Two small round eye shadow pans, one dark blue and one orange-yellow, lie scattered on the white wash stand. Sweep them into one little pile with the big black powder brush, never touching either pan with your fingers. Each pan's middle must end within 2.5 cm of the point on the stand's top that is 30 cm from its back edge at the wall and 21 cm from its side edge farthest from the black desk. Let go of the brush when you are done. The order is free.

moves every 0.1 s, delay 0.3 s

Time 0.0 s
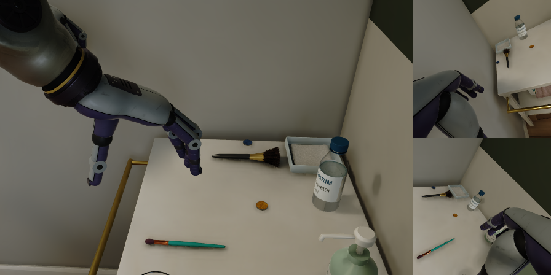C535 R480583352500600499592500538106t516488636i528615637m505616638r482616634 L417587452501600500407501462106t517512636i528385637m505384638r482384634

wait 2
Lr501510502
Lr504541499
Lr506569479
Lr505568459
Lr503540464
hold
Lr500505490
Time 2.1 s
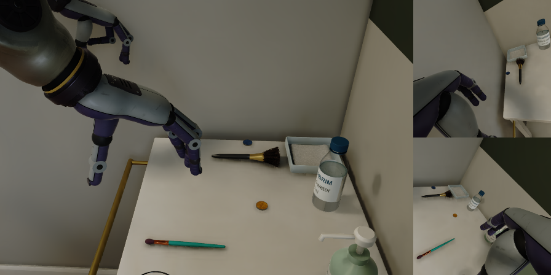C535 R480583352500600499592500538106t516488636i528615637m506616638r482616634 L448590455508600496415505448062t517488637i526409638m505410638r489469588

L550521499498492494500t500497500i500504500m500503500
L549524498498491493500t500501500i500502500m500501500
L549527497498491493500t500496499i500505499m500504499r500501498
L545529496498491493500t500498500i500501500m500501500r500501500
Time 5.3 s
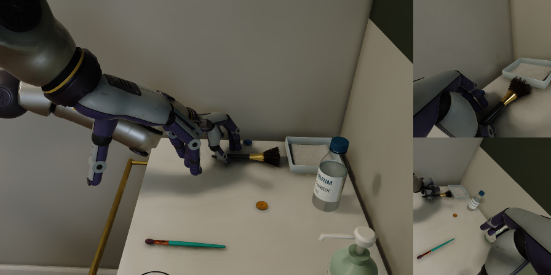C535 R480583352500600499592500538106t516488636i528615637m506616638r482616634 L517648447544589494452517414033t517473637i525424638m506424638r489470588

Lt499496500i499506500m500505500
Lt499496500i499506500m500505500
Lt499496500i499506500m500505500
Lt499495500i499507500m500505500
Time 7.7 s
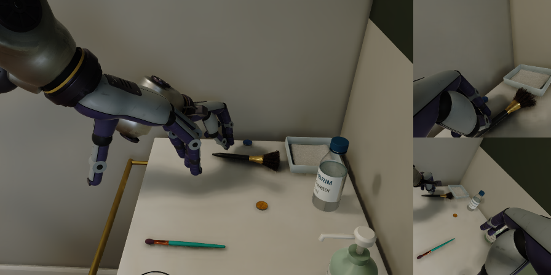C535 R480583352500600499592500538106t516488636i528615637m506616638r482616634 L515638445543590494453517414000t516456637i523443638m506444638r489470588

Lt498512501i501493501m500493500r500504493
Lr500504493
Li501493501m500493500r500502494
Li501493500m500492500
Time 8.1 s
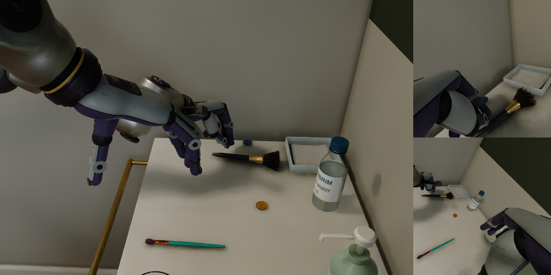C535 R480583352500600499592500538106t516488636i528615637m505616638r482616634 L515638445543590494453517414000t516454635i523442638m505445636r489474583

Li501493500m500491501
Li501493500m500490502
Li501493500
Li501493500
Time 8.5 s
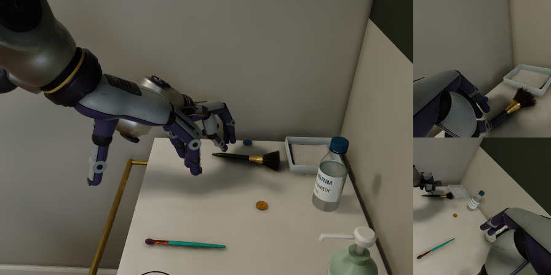C535 R480583352500600499592500538106t516488636i528615637m506616638r482616634 L515638445543590494453517414015t514465637i524432638m506434636r489476577

Li501493499m500499500
Li501494500
hold
Li500498500
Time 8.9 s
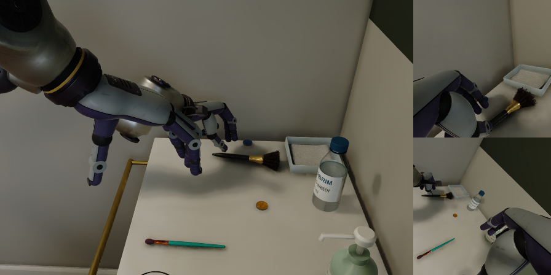C535 R480583352500600499592500538106t516488636i528615637m505616638r482616634 L515638445543590494453517414023t514465637i525423638m506428638r489476577

hold
L503502500500502499500
L507505499499505497500
L511508499498507496500
L514509499498508495500
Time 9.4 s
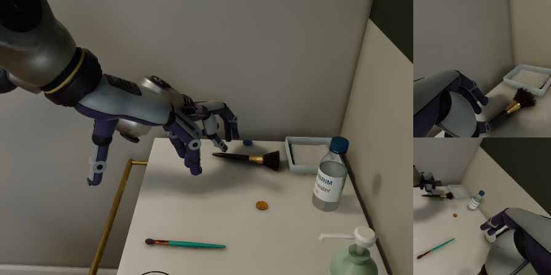C535 R480583352500600499592500538106t516488636i528615637m506616638r482616634 L515638445544590494452517414025t514465637i525420638m505428638r489476577

L513509499498508495500
L510508500498506496500
L507509500
L503511500500501499500
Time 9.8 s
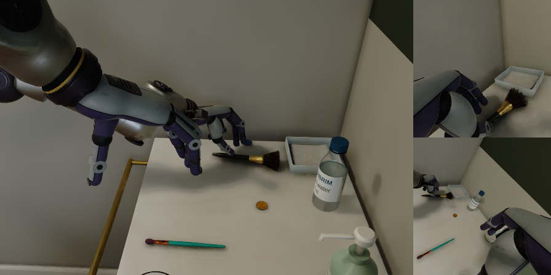C535 R480583352500600499592500538106t516488636i528615637m506616638r482616634 L520642444548587487444519419025t514465637i525419638m505428638r489476577

L501511500
L500510501
L500507500
hold
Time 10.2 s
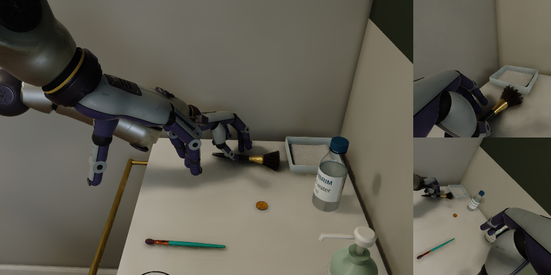C535 R480583352500600499592500538106t516488636i528615637m505616638r482616634 L522646444549585484441519421025t514465637i525419638m505428638r489476577

hold
Lm500507501
Lt500495500m500513495
Lt503476494m500514494
Lm500514493
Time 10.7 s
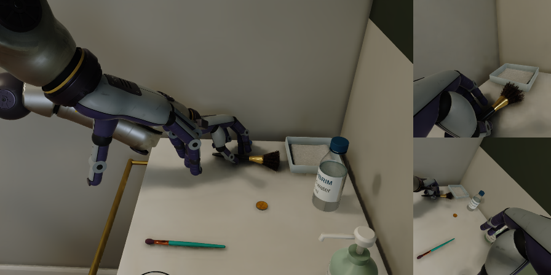C535 R480583352500600499592500538106t516488636i528615637m506616638r482616634 L522648444550585484442519421025t515465637i525419638m506428638r489476577

Lm500513492
Lt499486495m500514492
Lt497488495
Lm500513493
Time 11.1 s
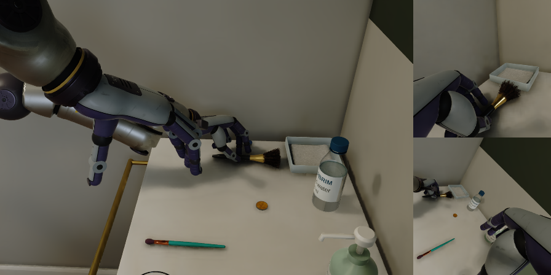C535 R480583352500600499592500538106t516488636i528615637m505616638r482616634 L522648444549585484442519421011t519455636i525419638m505435636r489476577

Lt496489496m500512494
hold
hold
L500495500
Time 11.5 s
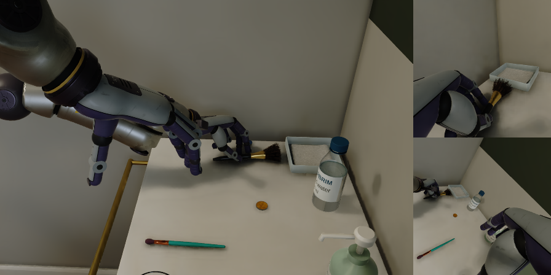C535 R480583352500600499592500538106t516488636i528615637m505616638r482616634 L522648444550585484442519421011t520455636i525419638m505436636r489476577

L500490499
L497487497
L494485496499500501500
L493486496
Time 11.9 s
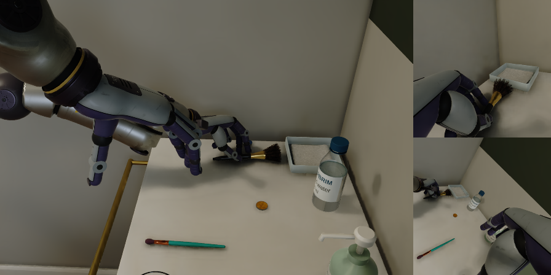C535 R480583352500600499592500538106t516488636i528615637m505616638r482616634 L522647444550585484442519421011t520455636i525419638m505436636r489476577

L493488495
L495494497
L498498499
hold
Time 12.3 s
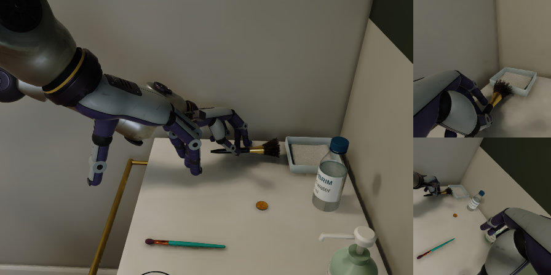C535 R480583352500600499592500538106t516488636i528615637m505616638r482616634 L520641442549586484442518421011t520455636i525419638m505436636r489476577

hold
L501500496503503501500
L501499490507505502500
L502499485510507502500
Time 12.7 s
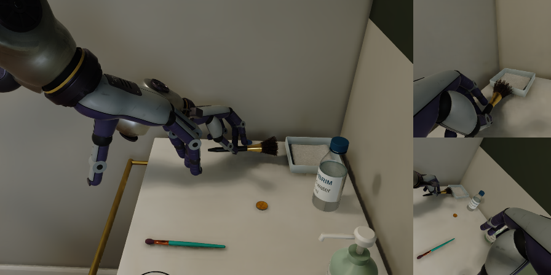C535 R480583352500600499592500538106t516488636i528615637m505616638r482616634 L519640442549586484441518421011t520455636i525419638m506436636r489476577

L502498481512509503500
L502498479513510504500
L501498480513510504500
L501498480514510504500
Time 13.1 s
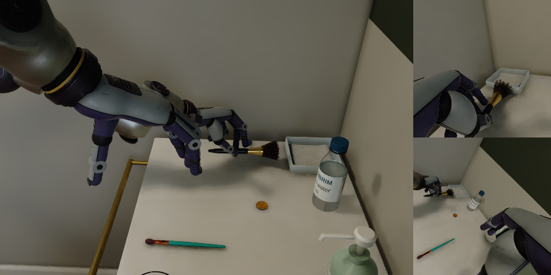C535 R480583352500600499592500538106t516488636i528615637m506616638r482616634 L520639438546588488436524427011t520455636i525419638m506436636r489476577

L501498479514510503500
L501498479514510503500
L501497480514510503500
L501496480514509503500
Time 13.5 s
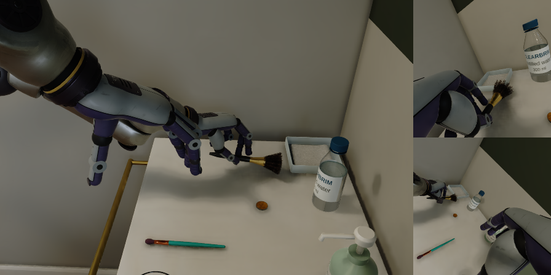C535 R480583352500600499592500538106t516488636i528615637m506616638r482616634 L520639430539592501424533444011t520455636i525419638m506436636r489476577

L501496480514509503500
L501496480514510503500
L501497481514509503500
L500497480514509503500
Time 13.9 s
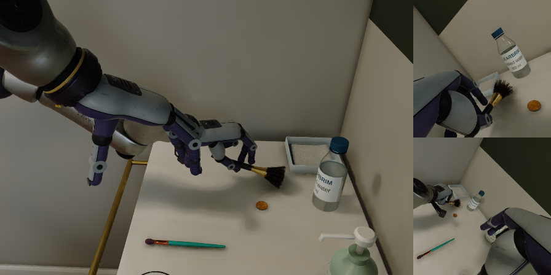C535 R480583352500600499592500538106t516488636i528615637m506616638r482616634 L520637420536592517415540466011t520455636i525419638m506436636r489476577

L500498480514509502500
L500500483513508502500
L500504485511507502500
L500509491506504501500
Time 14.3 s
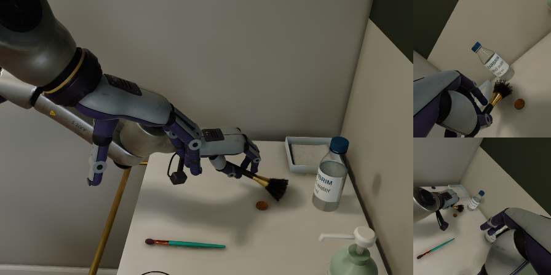C535 R480583352500600499592500538106t516488636i528615637m505616638r482616634 L520636413535589530410541485011t520455636i525419638m506436636r489476577

L500513497
L500510500501500500500
hold
hold
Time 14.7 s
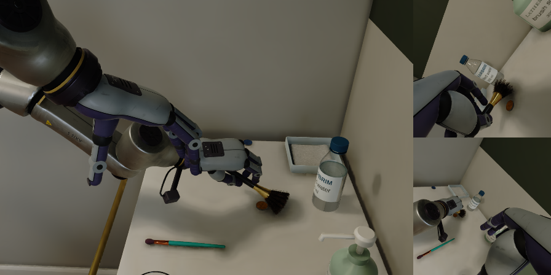C535 R480583352500600499592500538106t516488636i528615637m506616638r482616634 L520638407536584541408539500011t520455636i525419638m505436636r489476577

hold
L492500504
L484500508
L478499511
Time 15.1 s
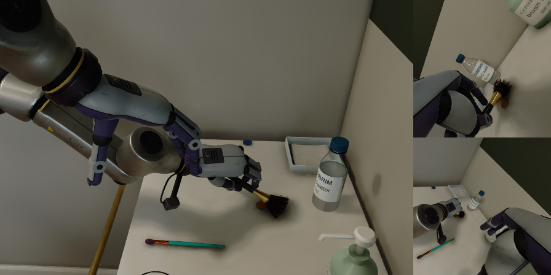C535 R480583352500600499592500538106t516488636i528615637m506616638r482616634 L520640407536584541408540500011t520455636i525419638m505436636r489476577

L476500511
L477500511
L481501510
L489501506
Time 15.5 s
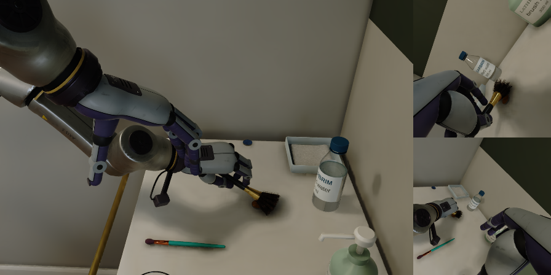C535 R480583352500600499592500538106t516488636i528615637m505616638r482616634 L515640410536583541408540500011t520455636i525419638m505436636r489476577

hold
hold
hold
L499500496
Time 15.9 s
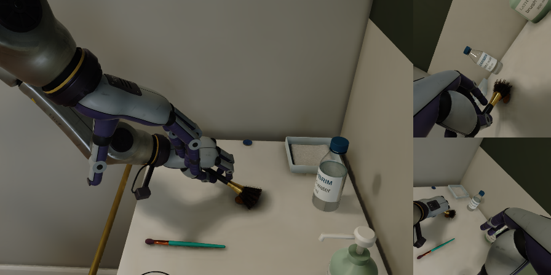C535 R480583352500600499592500538106t516488636i528615637m506616638r482616634 L507640414537583541408540500011t520455636i525419638m506436636r489476577

L497500493
L493499497
L489500505500500501500
L486500510
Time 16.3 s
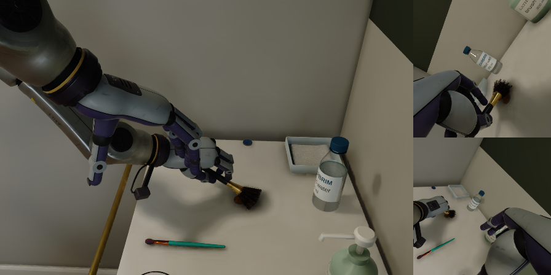C535 R480583352500600499592500538106t516488636i528615637m506616638r482616634 L506640413536584541408540500011t520455636i525419638m506436636r489476577

L485500511
L486500510
L489500509
L493500505
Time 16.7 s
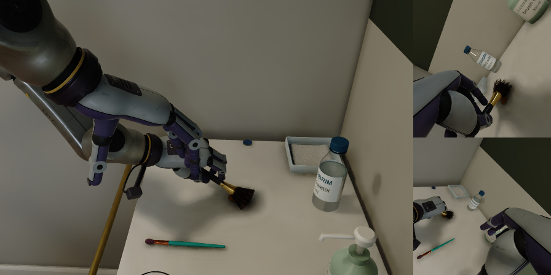C535 R480583352500600499592500538106t516488636i528615637m505616638r482616634 L502640414536584541408539500011t520455636i525419638m505436636r489476577

hold
L500500500
hold
L501499500
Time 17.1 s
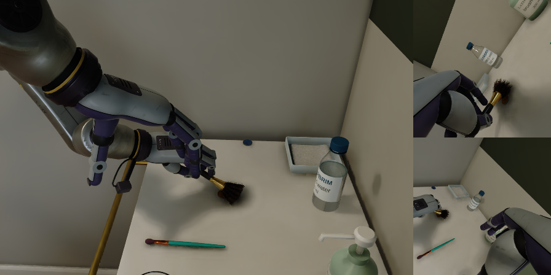C535 R480583352500600499592500538106t516488636i528615637m505616638r482616634 L497640418536584541408539500011t520455636i525419638m506436636r489476577

L505491500
L511483502501499499500
L518484513503497498500
L523490526504495498500
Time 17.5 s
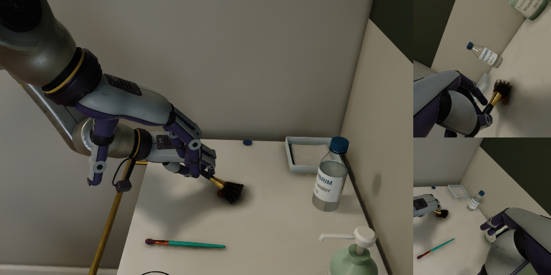C535 R480583352500600499592500538106t516488636i528615637m505616638r482616634 L497639418535584541408539500011t520455636i525419638m506436636r489476577

L524495536506493497500
L523498541507492497500
L520501545507492498500
L517501548507492498500
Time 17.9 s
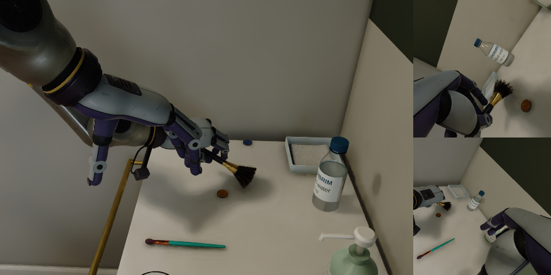C535 R480583352500600499592500538106t516488636i528615637m506616638r482616634 L507633428534580549409541496011t520455636i525419638m505436636r489476577

L513502548507491498500
L509503547507491498500
L504504544506491498500
L501506537505493499500
